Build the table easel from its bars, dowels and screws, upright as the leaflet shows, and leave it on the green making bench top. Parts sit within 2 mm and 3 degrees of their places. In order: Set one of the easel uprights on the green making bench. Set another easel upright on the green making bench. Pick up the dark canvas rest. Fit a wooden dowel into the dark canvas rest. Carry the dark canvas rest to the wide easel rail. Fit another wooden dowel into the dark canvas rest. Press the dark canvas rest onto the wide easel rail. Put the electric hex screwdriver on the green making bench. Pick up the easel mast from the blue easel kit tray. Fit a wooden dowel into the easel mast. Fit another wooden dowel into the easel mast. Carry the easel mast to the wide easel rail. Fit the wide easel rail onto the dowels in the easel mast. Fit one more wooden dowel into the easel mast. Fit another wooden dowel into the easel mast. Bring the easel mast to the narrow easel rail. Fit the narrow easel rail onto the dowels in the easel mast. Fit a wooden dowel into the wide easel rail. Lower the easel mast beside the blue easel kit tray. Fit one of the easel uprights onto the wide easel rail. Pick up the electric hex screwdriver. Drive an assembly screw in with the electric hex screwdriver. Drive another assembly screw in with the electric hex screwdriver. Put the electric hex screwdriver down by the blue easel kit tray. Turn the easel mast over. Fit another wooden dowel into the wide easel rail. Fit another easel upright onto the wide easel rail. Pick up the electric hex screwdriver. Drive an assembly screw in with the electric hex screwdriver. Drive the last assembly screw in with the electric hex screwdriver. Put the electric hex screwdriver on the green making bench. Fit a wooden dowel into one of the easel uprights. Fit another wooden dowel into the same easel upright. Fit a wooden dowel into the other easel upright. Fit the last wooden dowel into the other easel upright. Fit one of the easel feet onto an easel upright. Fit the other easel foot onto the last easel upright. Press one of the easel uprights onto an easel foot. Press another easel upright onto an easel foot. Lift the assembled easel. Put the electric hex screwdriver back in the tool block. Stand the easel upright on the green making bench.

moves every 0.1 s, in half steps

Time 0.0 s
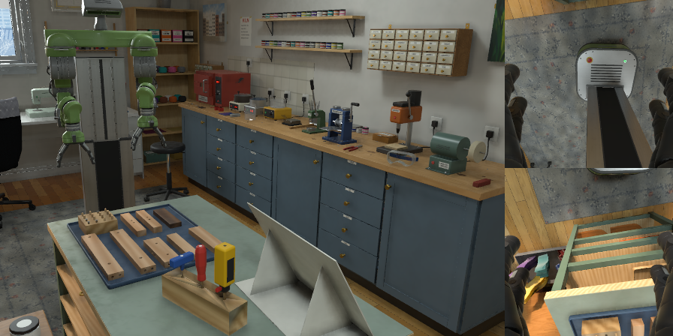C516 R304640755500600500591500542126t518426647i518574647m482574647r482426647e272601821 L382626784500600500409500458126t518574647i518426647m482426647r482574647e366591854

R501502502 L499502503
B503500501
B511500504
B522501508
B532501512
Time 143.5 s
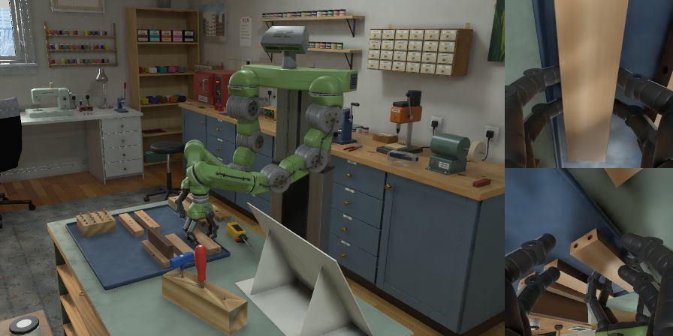C516 R447667668500591459600497493062t519461647i518539647m482539647r482461646e490649745 L459680639500600500416501445042t518529645i518470646m482470646r482529645e528630671

Lm500562453
Lt500454473
hold
hold
hold
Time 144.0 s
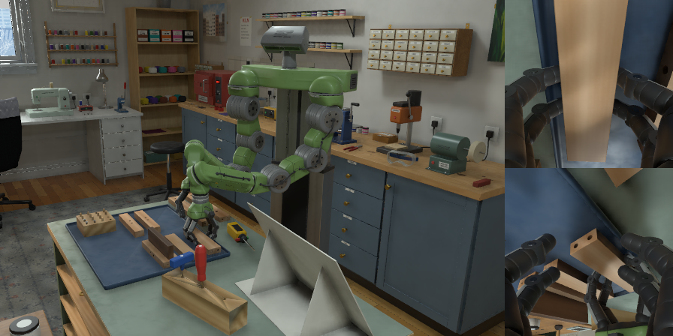C516 R448667668500591459600497493062t519461647i518539647m482539647r482461646e490649745 L459680639500600500416500445042t518529645i518470646m482470646r482529645e528630671

L500496500
hold
hold
hold
hold
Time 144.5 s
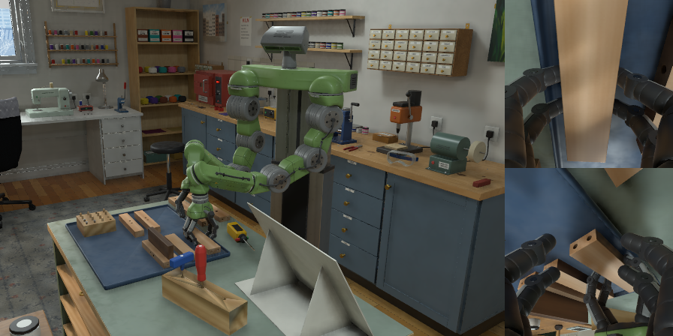C516 R447667668500591459600497493062t519461647i518539647m482539647r482461646e490649745 L459679639500600500416500445042t518529645i518470646m482470646r482529645e527630671

R489496500502496505500t499504500i500497500m500497500r500503501
R471494498505488511500t499509500i500491500m500491500r500509501
R443492494511476521500t500513499i500488500m500488500r500512500
R419490494517466530500t500513500i500488500m500488500r500512500
R403486492521460532500t500513500i500487500m500487500r500513500
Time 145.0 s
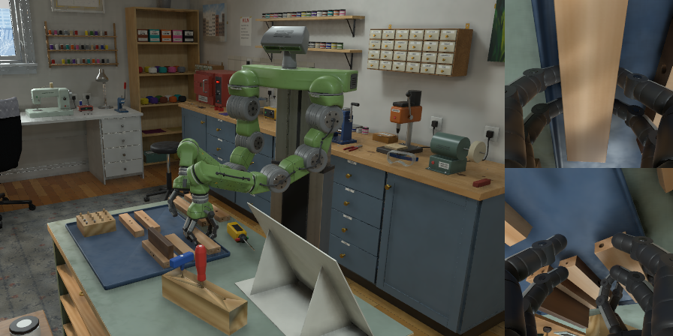C516 R436666667493594466599511510038t519474647i518528647m482528647r482471647e484646738 L459679639500600500416500445042t518529645i518470646m482470646r482529645e527630671

R396486491524456535500t500506500i500488500m500488500r500512500
R394484492526454534500t500506500i500494500m500494500r500506500
R392484493528454534500t500502499i500498499 L503496501
R392484493530454533500t500511496i500487495m500487495r500513495 L504490500
R393484490533454529500t500501500i500498500m500498500r500503500 L504480500
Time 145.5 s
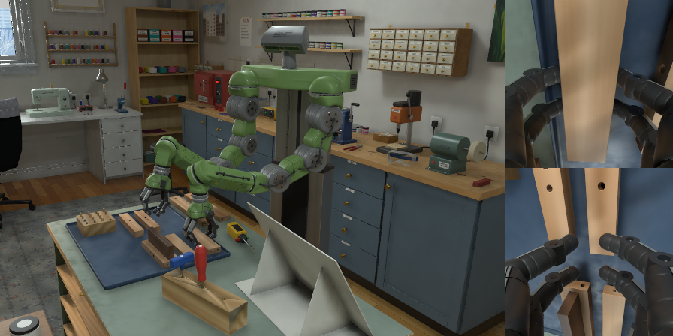C516 R406663665476596483579529554015t518485646i518516646m482516646r482484646e470637725 L459679639500600500416500445042t518529645i518470646m482470646r482529645e528630671

R393484490534454527500t500507498i500490497m500490496r500510496 L503464501
R394486492535454526500t500496502i500504502m500504502r500496502 L502448499498498501500
R394486492537454525500t500497501 L502444495492494506500
R394486492538454523500 L501446487484486514500
R398484492537456519500 L500456474475476522500
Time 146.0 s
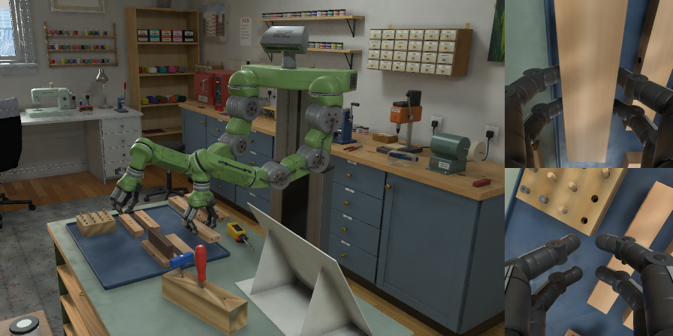C516 R377660663461592502543517589014t518485646i518515646m482515646r482485646e455625713 L458667637495600494419493441042t518529645i518470646m482470646r482529645e529627672

R409486492535462515500 L497464464467470530500
R434490494525472513500 L497470462464466538500
R461492495516482511500 L496472460464464542500
R484494498508490508500 L498472460464466547500
L497472458464466548500
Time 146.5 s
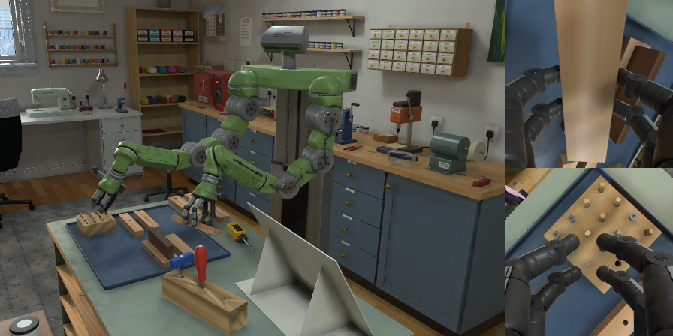C516 R360658662451587511521500598015t518484647i518515646m482515647r482484647e447616707 L456659626470586458450449430042t518529645i518470646m482470646r482529645e539639679

L497472458468468551500
L495474459469472553500
L494474457470476557500
L494476457471478559500
R503498501 L495476454474482560500
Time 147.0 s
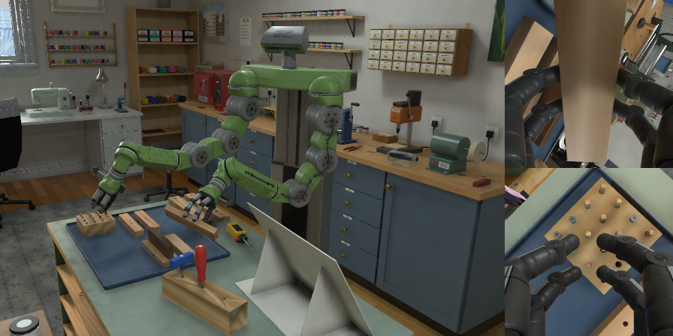C516 R360658661451586510521500598015t518484647i518515646m482515647r482484647e447617707 L453651613451550429502419442042t518529645i518470646m482470646r482529645e551649684

L496476456475486561500
L495476459476490559500t501454474i500562451m500562452r500440457
L495480463478492553500
L497486473483496540500
L497492484489500525500
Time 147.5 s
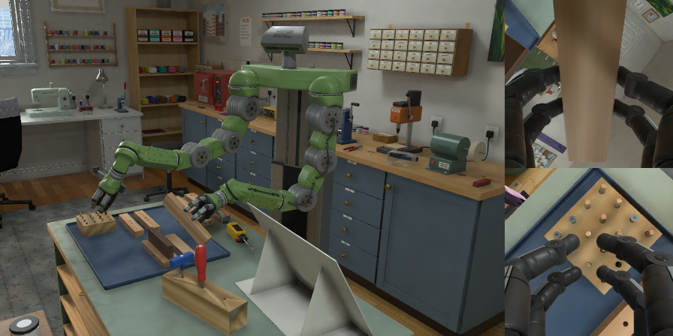C516 R360658661451586510521500598015t518484647i518515646m482515647r482484647e447617707 L451644602443508418546421460042t519529645i518470646m482471645r482529645e556654685

L499496494494500511500
hold
hold
hold
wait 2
L504498498
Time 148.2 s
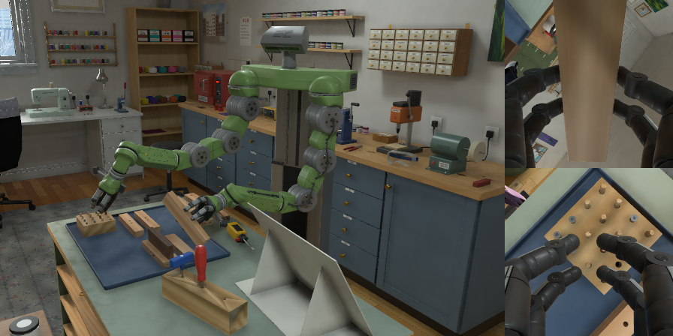C516 R360658661451586510521500598015t518484647i518515646m482515647r482484647e447617707 L451644601443504418550422462042t519529645i518470646m482471645r482529645e556654685

hold
hold
L504498500
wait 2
R503502501
R500510500
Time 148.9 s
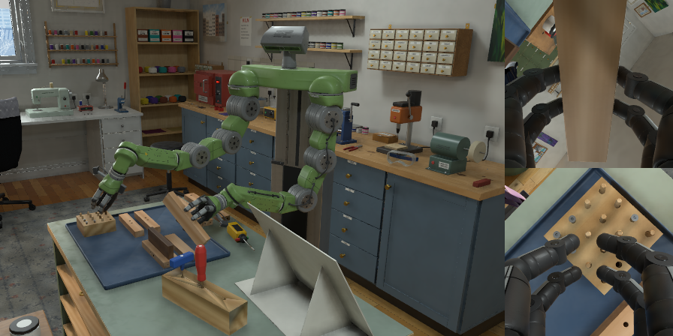C516 R360658661451586510521500598015t518484647i518515646m482515647r482484647e447617707 L451644601443504418550422462042t519529645i518470646m482471645r482529645e556654685

R496518502499500498500
R495526502
R496526502
R501524502
R503516501
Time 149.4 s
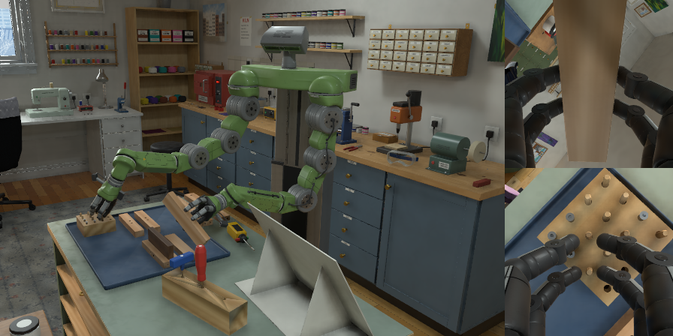C516 R359665662452587510521500598015t518484647i518515646m482515647r482484647e446618707 L451644601443504418550422462042t519529645i518470646m482471645r482529645e556654685

R503510501
R503502501
hold
Rt500503500i500497500m500497500r500503500
Rt500505500i500495500m500495500r500505500
Rt500505500
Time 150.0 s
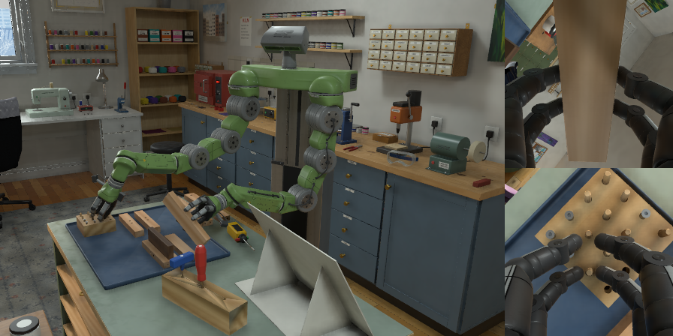C516 R359666662451587510521500598009t518488647i518512647m482513647r482487647e446618707 L451644601443504418550422462042t519529645i518470646m482471645r482529645e556654685

Rt500505500i500495500m500495500r500505500
Rt500505500i500495500m500495500r500505500
Rt500505500i500495500m500495500r500505500
Rt500505500i500495500m500500499r500500499
Rt500502499i500496498m500494497r500506497
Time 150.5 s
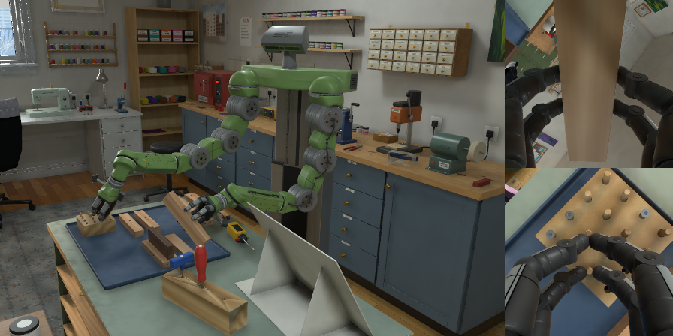C516 R359666661451587510521500598000t518494647i518507647m482511647r482489647e446618707 L451644601443504418550422462042t519529645i518470646m482471645r482529645e556654685

Rt500505497i500491495m500489495r500511495
Rt500501498i500496497m500493498r500506498
Rm500494498
Lt499455474i501562450m501561451r501439457
R503494501
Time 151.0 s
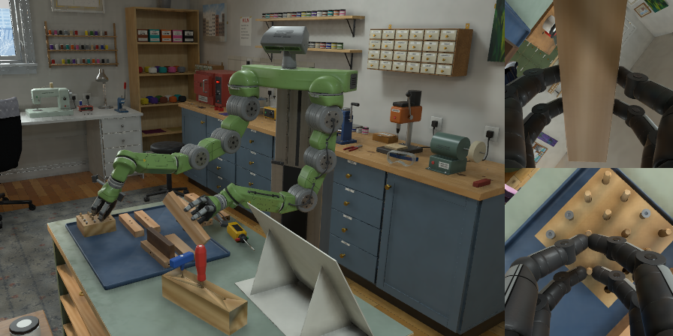C516 R359666661451587510521500598000t518493646i518506646m482510647r482490647e446618707 L451644601443504418550422462042t519529645i518471646m482471645r482529645e556654685

R503488501
R503474501r500506498 Li501561451m501561452r501439458
R503460501
R508448499499502498500
R515440494498502496500
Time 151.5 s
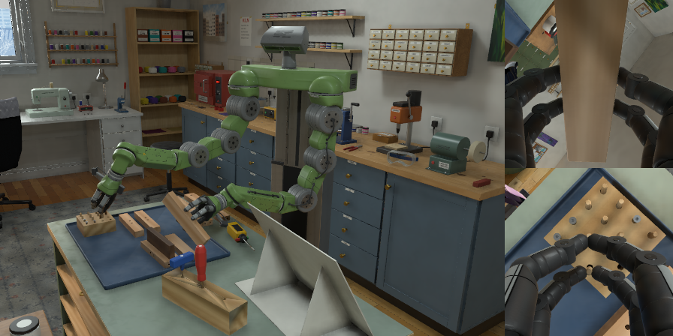C516 R359657661452587510521500598000t518493646i518506646m482510647r482490647e446616707 L451644601443504418550422462042t518529645i518471645m482471645r482529645e556654685

R532442479495504489500
R551446467490508482500
R569450454487512475500
R581454445485512470500
R586458443484512468500
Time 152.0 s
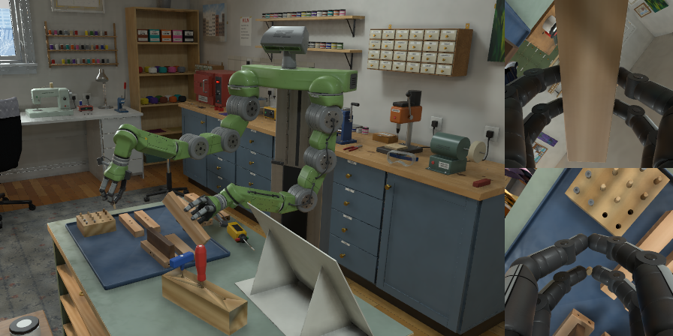C516 R376645650471596503530506595000t518493646i518506646m482510647r482490647e446606702 L451644601443504418550422462042t518529645i518471645m482471645r482529645e556654685

R586456443486514467500
R586456443486514467500
R586456443486514467500
R586458443487514464500
R586458443488514464500
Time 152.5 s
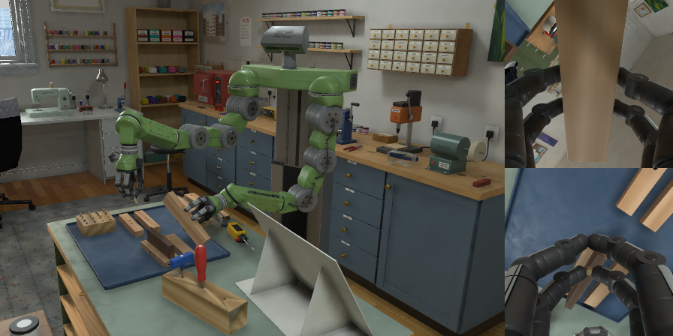C516 R399634634500600493544506590000t518493646i518506646m482510647r482490647e447595696 L451644601443504418550422462042t518529645i518471645m482471645r482529645e556654685

R587458444489514465500
R587460444489514465500
R583462446492514466500
R575464452493512468500
R557474466494508476500
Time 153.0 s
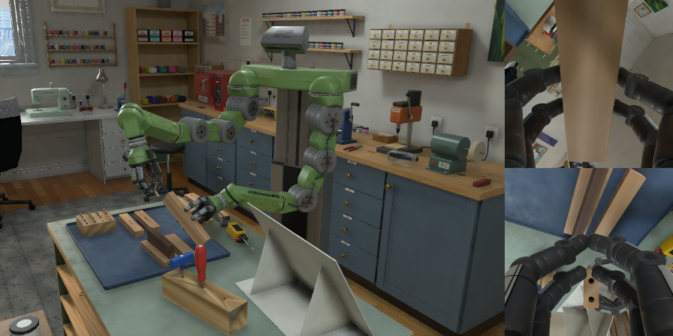C516 R420625620527595485555498584000t518493646i518506646m482510647r482490647e448587689 L451644601443504418550422462042t518529645i518471645m482471645r482529645e556654685

R537484479496506486500
R518490492497504493500
hold
Lt500454475i501561450m501561452r501439458
hold
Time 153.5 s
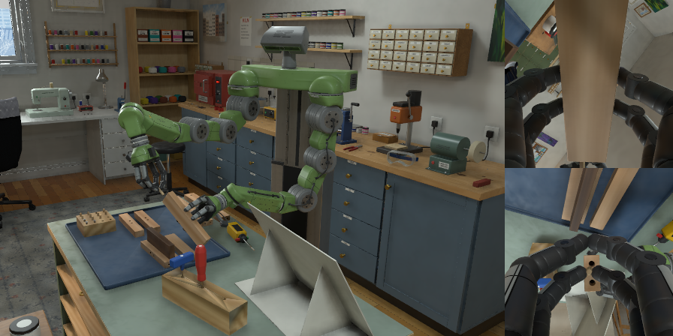C516 R423623618531593482556497583000t518493646i518506646m482510647r482490647e448587688 L451644601443504418550422462042t518529645i518471645m482471645r482529645e557654685

hold
hold
hold
R504500505
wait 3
R508502503
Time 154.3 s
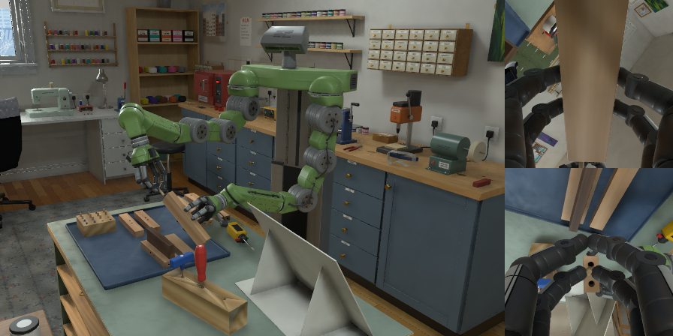C516 R423623618531593482556497583000t518493646i518506646m482510647r482490647e448587688 L451644601443504418550422462042t518529645i518471645m482471645r482529645e557654685

R512508503501500502500
R512506501
hold
hold
hold
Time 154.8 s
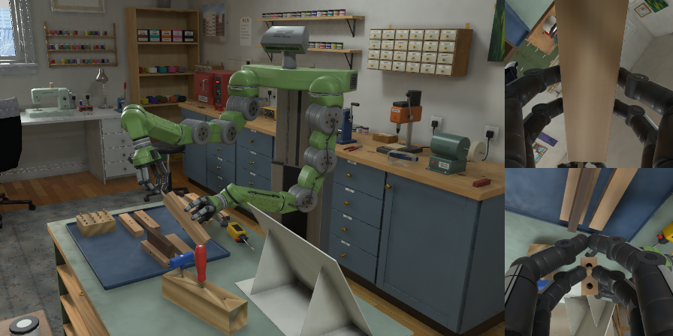C516 R424625618530594483556497583000t518493646i518506646m482510647r482490647e449589688 L451644601443504418550422462042t518529645i518471645m482471645r482529645e557654685

R502500504498500501500
R502502504498502501500
R502504504
R503504503498502501500
R507506501
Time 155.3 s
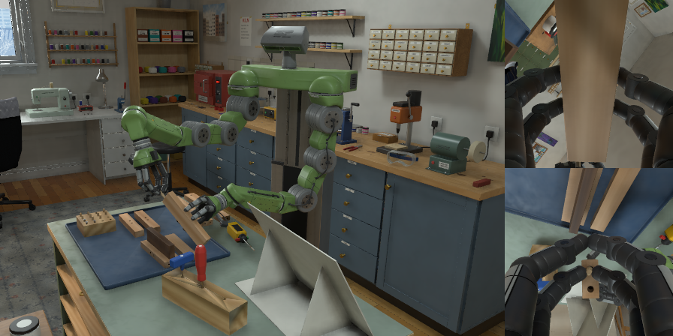C516 R424626618529594481558498582000t518493646i518506646m482510647r482490647e449591689 L451644601443504418550422462042t518529645i518471645m482471645r482529645e557654685

R510506498
R510504498
R508502499
hold
Li501561450m501561451r501439458
L501496502
L501496502501500502500
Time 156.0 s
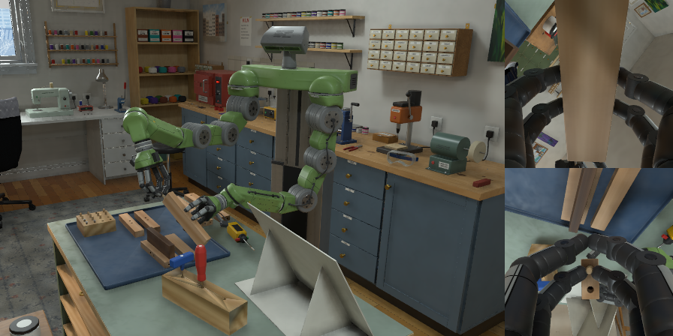C516 R426627617530594481558499582000t518493646i518506646m482510646r482491647e450592689 L451644601443504418550422462042t518529645i518471645m482471645r482529645e556654685

hold
Li501561450m501561451r501439458
Rt500499500i500501500m500497499r500503499 Li501561450m501561451r501439459
Rt500495500i500506500m500503499r500497499
Rt500492501i500509501m500506500r500494500
Rt500493501i500508501m500506500r500494500
R503498503500500500500m500505501 Li501560450m501560451r501439458
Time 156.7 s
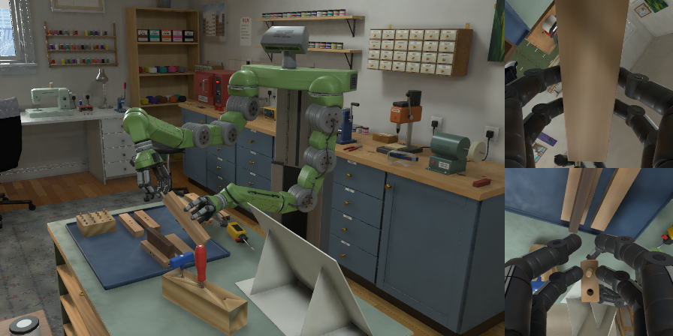C516 R426627617530594481558498582013t518485647i518514646m482515646r482485647e450592689 L451643601443504418550423462042t518529645i518471645m482471645r482529645e556654685

Rt500498500m500502500
hold
hold
Li501560451m501560452r501438458
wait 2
R500494504
R495490509
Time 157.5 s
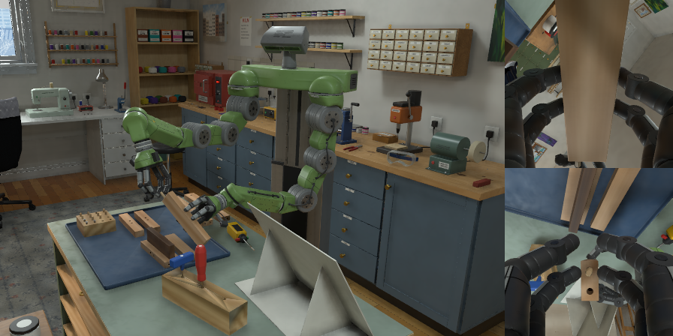C516 R425627617530594481558498582016t518484647i518516647m482516646r482484647e450592689 L451644601443504418551423462042t518530645i518471645m482471645r482530645e556654685

R487482515
R478476520
R468470527501498502500
R456474534502498505500
R447494543504494514500
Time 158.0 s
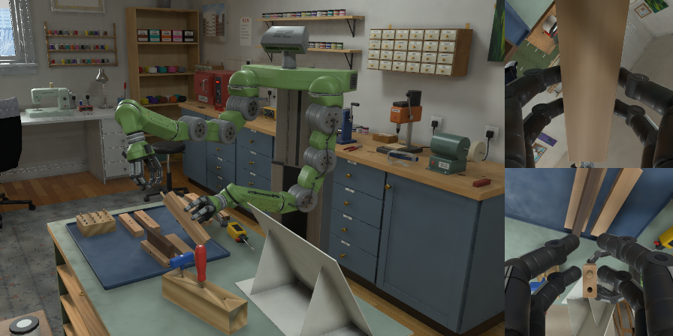C516 R416621623527595482557499582016t518484647i518516647m482516646r482484647e446586691 L451644601443504418551423462042t518530645i518471645m482471645r482530645e556654685

R437514551505492522500
R431534557508488529500
R428544560510488533500
R428548560510486533500
R428550560511486535500
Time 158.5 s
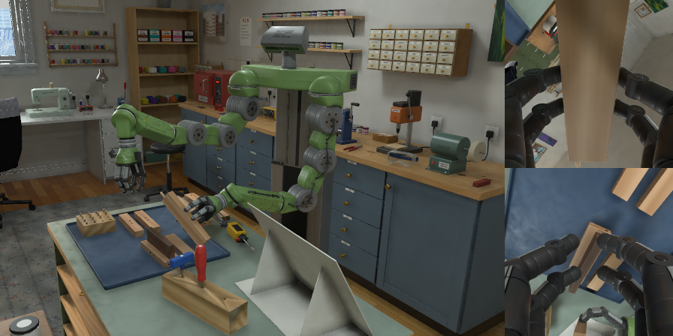C516 R396632638503600491546507589016t518484647i518516647m482516646r482484647e445591697 L451644601443504418550423462042t518530645i518471645m482471645r482530645e556654685

R428550560513486534500
R428550560514486533500
R426550561514486533500
R427552558514486533500
R427552558516488532500
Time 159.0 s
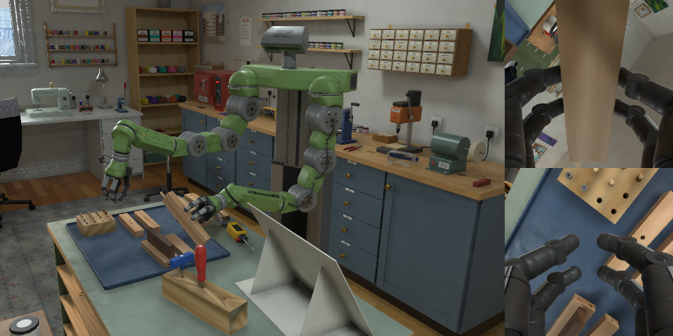C516 R375646654475597502532507594016t518484647i518516647m482516646r482484647e445605704 L451644601443504418550423462042t518530645i518471645m482471645r482530645e556654685

R428550560517488534500
R433548556516488532500
R439544551515488529500
R455532537511492521500
R473520523508494514500
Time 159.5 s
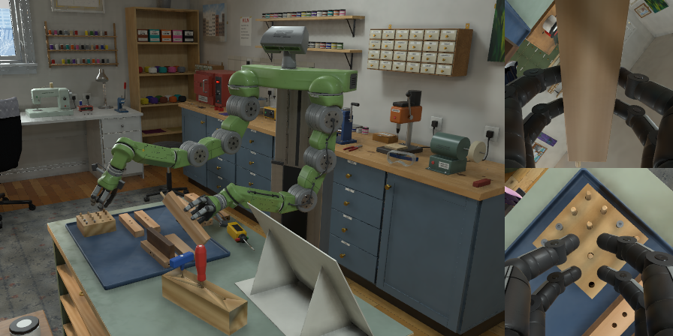C516 R358657667453588511522500597016t518484647i518516647m482516646r482484647e445616709 L451644601443504418550423462042t518530645i518471645m482471645r482530645e556654685

R489506509
R499500503
hold
hold
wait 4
R500502500
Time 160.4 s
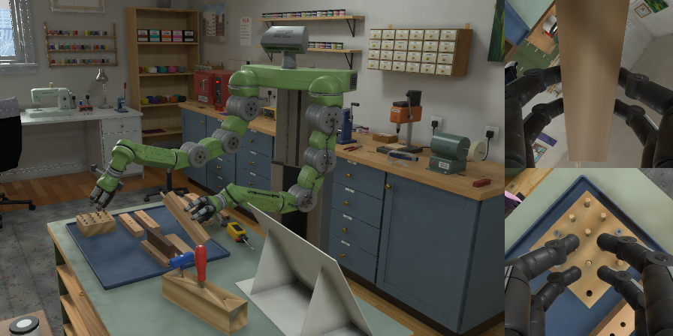C516 R357658668451587511521500598016t518484647i518516647m482516646r482484647e446617710 L451644601443504418550423462042t518530645i518471645m482471645r482530645e556654685

R498510501
R495518502498500501500
R493524503
R495526502
R500524500
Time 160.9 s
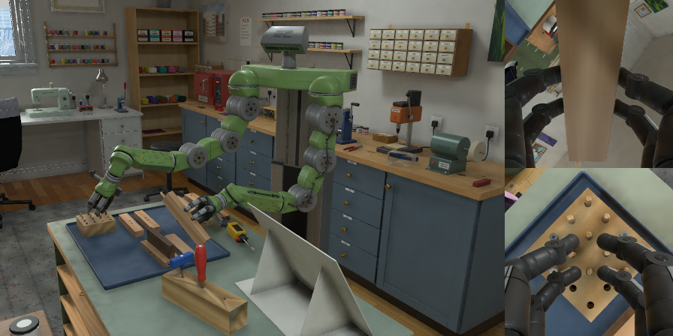C516 R354664668451587511521500598016t518484647i518516647m482516646r482484647e445618710 L451644601443504418550423462042t518530645i518471645m482471645r482530645e556654685

R503518501
R503510501
R504504500
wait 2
Rt500503500i500497500m500498500r500502500
Rt500505500i500495500m500496500r500505500
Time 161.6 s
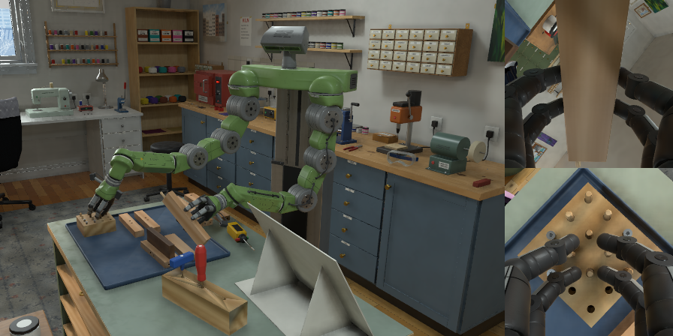C516 R354666668451587510521500598015t518485647i518515647m482516646r482484646e445619710 L451644601443504418550423462042t518530645i518471645m482471645r482530645e556654685

Rt500505500i500495500
Rt500505500i500495500m500496500r500505500
Rt500505500i500495500m500496500r500505500
Rt500505500i500495500m500496500r500505500
Rt500505500i500495500m500495500r500505500
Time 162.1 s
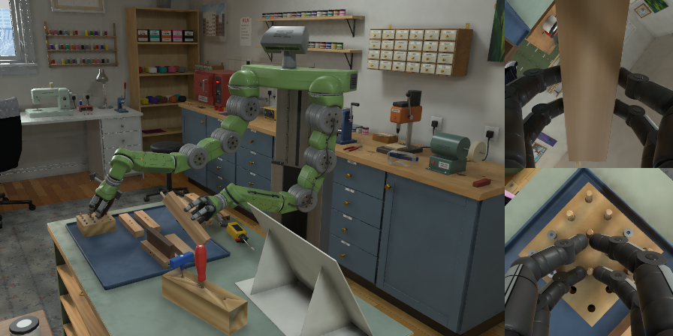C516 R355666667451587510521501598000t518493647i518508647m482511647r482489647e445619710 L451644601443504418551423462042t518530645i518471645m482471645r482530645e556654685

Rt500502499i500496498m500496498r500505498
Rt500505496i500491495m500491495r500509495
Rt500502498i500496497m500496497r500505497
Rm500496498
Rm500496499
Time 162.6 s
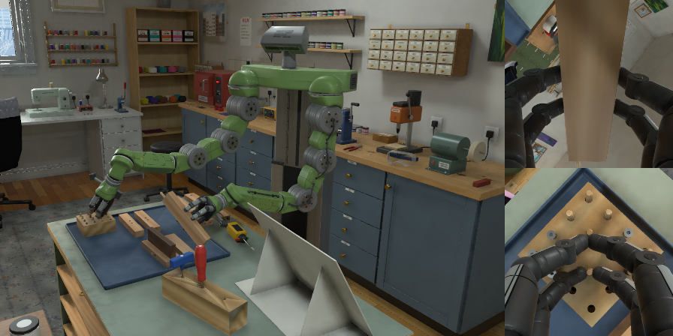C516 R355666668451587510521500598000t518493646i518506646m482510646r482490646e445619710 L451644601443504418550423462042t518530645i518471645m482471645r482530645e556654685

Rt500502499
hold
R501494502
R501486502
R503472501
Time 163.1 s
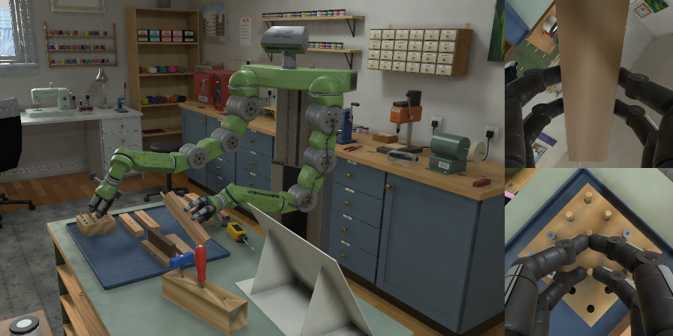C516 R354665668451587510521500598000t518493646i518506646m482511646r482490646e445619710 L451644601443504418550423462042t518530645i518471645m482471645r482530645e556654685

R504458500
R507444497
R515434494498502496500
R531428480494504492500
R545426467492506486500
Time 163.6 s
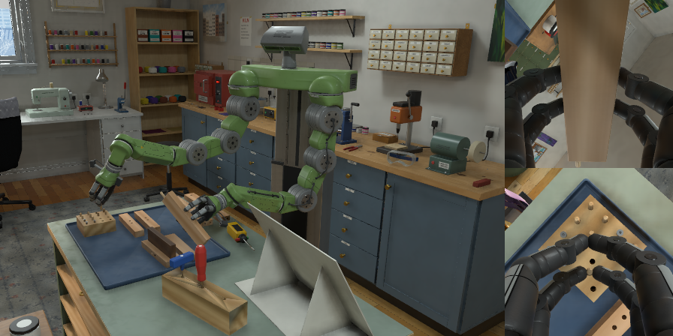C516 R358651666454588509523502597000t518493646i518506646m482511646r482490646e444613709 L451644601443504418550423462042t518530645i518471645m482471645r482530645e556654685

R560424456489508481500
R571424452488510477500
R577428447487510475500
R579432446488510473500
R580434443488510473500
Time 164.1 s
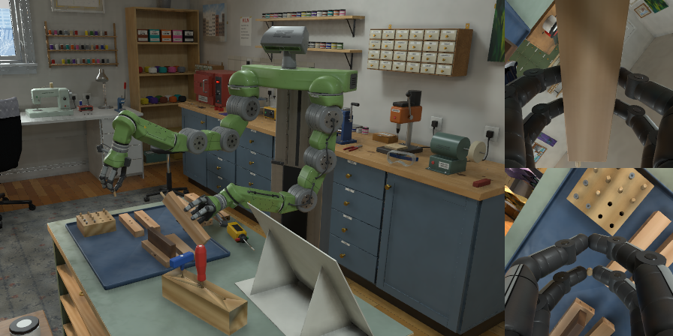C516 R376633652472596502531507595000t518493646i518506646m482511646r482490646e445599702 L451644601443504418551423462042t518530645i518471645m482471645r482530645e556654685

R580440443488512473500
R584448442487512471500
R587454440488512468500
R588462437488512468500
R590472436488512468500e507462471
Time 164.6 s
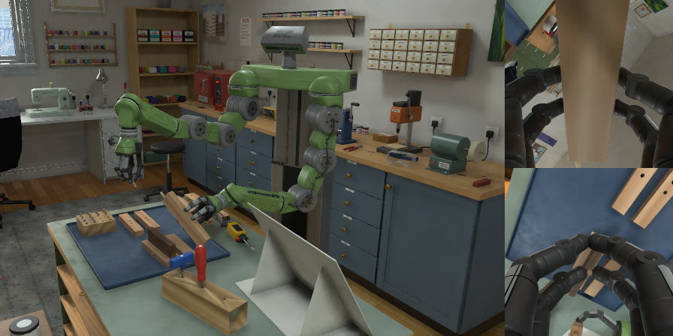C516 R398620636498600493543507590000t518493646i518506646m482511646r482490646e447585695 L451644601443504418551423462042t518530645i518471645m482471645r482530645e556654685

R592480436490512467500e508468474 Le497496499
R593488438490512467500e507484471
R589496439490512467500e506502473
R581498445492512471500
R561500460494508476500
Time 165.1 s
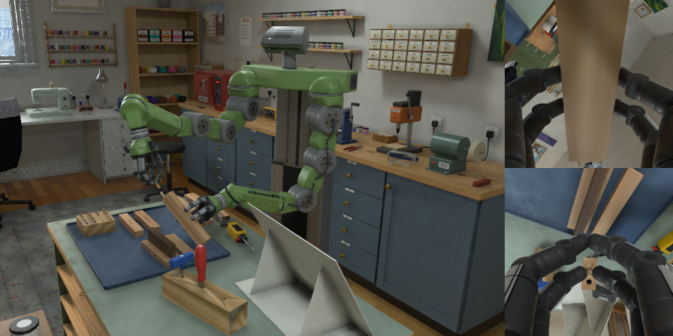C516 R421618619524596484554500584000t518493646i518506646m482511646r482490646e450582688 L451644601443504418550423462042t518530645i518471645m482471645r482530645e556654685

R540500476495504485500
R519500489
hold
hold
hold
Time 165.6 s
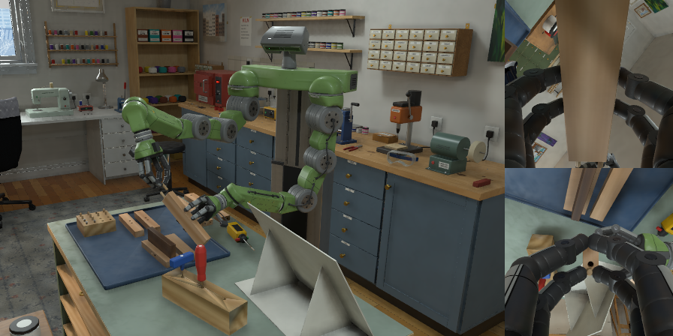C516 R427618615530594482555498583000t518493646i518506646m482511646r482490646e450583687 L451644601443504418551423462042t518530645i518471645m482471645r482530645e556654685

hold
hold
R502498505
hold
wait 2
R507504501501502502500
